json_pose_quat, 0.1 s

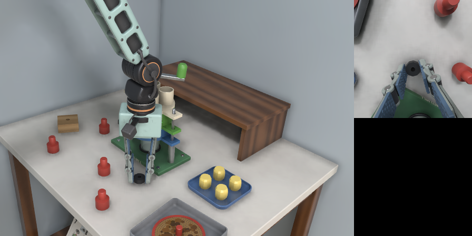R 472 -74 26, -1 0 -100, -75 66 1, 28. Base. Camera -9 -680 607, 62 63 -48, 73 -68 6
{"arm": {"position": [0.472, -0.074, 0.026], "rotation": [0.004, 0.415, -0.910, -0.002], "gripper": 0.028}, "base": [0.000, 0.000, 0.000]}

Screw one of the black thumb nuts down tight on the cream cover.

{"arm": {"gripper": 0.015}}
